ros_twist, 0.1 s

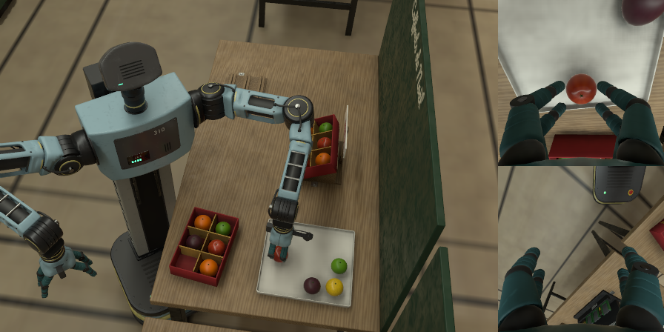R 387 -351 238, 0 0 -100, 0 100 0, 112, tips 19 -66 131, 19 66 131, -19 66 131, -19 -66 131. L 494 255 61, -1 0 -100, 71 -71 -1, 44, tips 19 30 131, 19 -30 131, -19 -31 131, -19 30 131. Base. Camera 1198 -250 1581, -54 30 -79, 47 88 1

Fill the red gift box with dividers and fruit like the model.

right_twist: {linear: {x: 0.000, y: 0.000, z: 0.000}, angular: {x: 0.00, y: 0.00, z: 0.00}}
right_gripper: {position: 0.112}
right_thumb: {thumb_x: 0.000, thumb_y: 0.000, thumb_z: 0.000}
right_index: {index_x: 0.000, index_y: 0.000, index_z: 0.000}
right_middle: {middle_x: 0.000, middle_y: 0.000, middle_z: 0.000}
right_ring: {ring_x: 0.000, ring_y: 0.000, ring_z: 0.000}
left_twist: {linear: {x: 0.003, y: 0.004, z: -0.038}, angular: {x: 0.00, y: 0.00, z: 0.00}}
left_gripper: {position: 0.045}
left_thumb: {thumb_x: 0.000, thumb_y: 0.000, thumb_z: 0.000}
left_index: {index_x: 0.000, index_y: 0.000, index_z: 0.000}
left_middle: {middle_x: 0.000, middle_y: 0.000, middle_z: 0.000}
left_ring: {ring_x: 0.000, ring_y: 0.000, ring_z: 0.000}
cmd_vel: {linear: {x: 0.000, y: 0.000}, angular: {z: 0.00}}
